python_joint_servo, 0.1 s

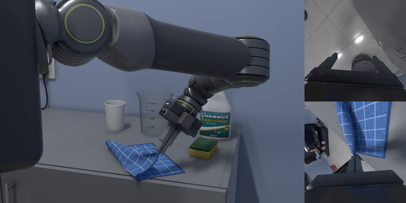R joints -20 79 81 121 -84 -14, 299 -535 72, -2 64 -77, -18 -76 -62, 1. L joints 46 10 65 12 -110 7, 641 234 55, 0 0 -100, 0 -100 0, 110. Torso joints 754. Camera -566 -14 461, 84 -48 -25, -49 -87 1
right.servo_j([-0.344, 1.375, 1.410, 2.108, -1.465, -0.240])
right.gripper.move(0.001)
left.servo_j([0.811, 0.182, 1.127, 0.215, -1.917, 0.126])
left.gripper.move(0.110)
torso.move(0.754)

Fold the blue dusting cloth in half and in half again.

right.servo_j([-0.358, 1.417, 1.396, 2.153, -1.480, -0.298])
right.gripper.move(0.002)
